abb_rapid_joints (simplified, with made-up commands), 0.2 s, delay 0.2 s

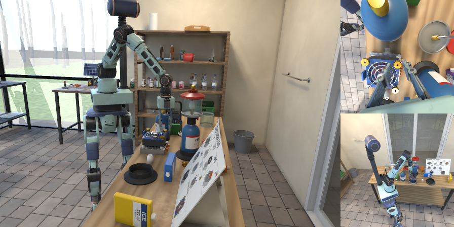R joints -12 47 28 100 -31 42 -114, 464 271 124, 1 0 -100, 18 98 0, 35. Torso joints 445. Base. Camera 1715 -202 573, -90 36 -26, 37 93 3
MoveAbsJ [-11.6,46.5,27.9,99.5,-31.5,41.6,-113.5], v10, fine, tool0;
g_MoveTo 35.4;
Set_torso [445.0];
Set_base [0.0,0.0,0.0];

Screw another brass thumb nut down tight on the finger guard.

MoveAbsJ [-6.1,49.1,35.9,99.5,-40.0,44.6,-143.1], v200, fine, tool0;
g_MoveTo 13.5;
